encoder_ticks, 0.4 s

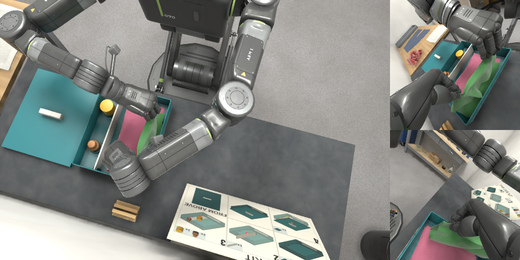R joints 90 42 -73 117 102 -58 -18, 398 -19 127, 0 15 -99, 0 99 15, 0, tips 14 41 125, 23 52 126, 3 51 126, -13 47 122, -27 49 109. L joints 103 2 -80 43 116 -93 -71, 567 -29 138, 0 12 -99, 44 89 11, 0, tips 14 -42 126, 23 -52 126, 3 -51 127, -12 -47 122, -27 -49 109. Torso joints 183. Base. Camera 649 187 982, -25 -6 -97, -26 96 0
3075,2531,1215,3385,3208,1383,1839,0,14,41,125,23,52,126,3,51,126,-13,47,122,-27,49,109,3217,2070,1132,2532,3364,991,1235,0,14,-42,126,23,-52,126,3,-51,127,-12,-47,122,-27,-49,109,183,0,0,2048

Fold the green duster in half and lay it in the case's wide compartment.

3073,2503,1204,3378,3195,1423,1859,0,17,61,117,20,39,121,4,46,123,-13,47,122,-27,49,109,3222,2095,1134,2550,3363,971,1230,0,17,-65,117,20,-37,120,4,-43,123,-12,-47,122,-27,-49,109,184,0,0,2048
